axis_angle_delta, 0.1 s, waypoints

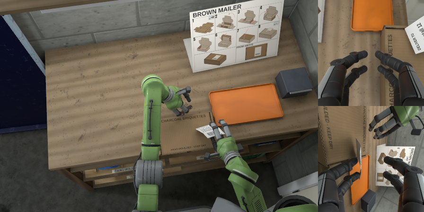R 442 -123 1006, 82 7 -57, 56 7 82, 53, tips 18 -34 146, 18 34 147, -18 34 147, -18 -33 146. L 600 -35 923, 0 -53 -85, -100 1 0, 14, tips 19 15 147, 18 -15 147, -18 -15 147, -18 23 149. Base. Camera 104 146 2204, 37 -5 -93, -15 -99 -1

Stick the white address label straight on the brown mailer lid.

right position: 0.5 -3.1 2.0; rotation: -1.00 0.00 0.00 7.3; gripper: 5.3; thumb: 0.0 0.0 0.1; index: 0.0 0.0 0.0; middle: 0.0 0.0 0.0; ring: 0.0 0.1 0.0
left position: -0.8 1.1 3.0; rotation: 0.20 -0.53 -0.83 5.6; gripper: 1.3; thumb: 0.0 0.0 0.0; index: 0.0 0.0 0.0; middle: 0.0 0.0 0.0; ring: 0.0 -0.7 -0.1
base: 0.0 -0.1 0.0
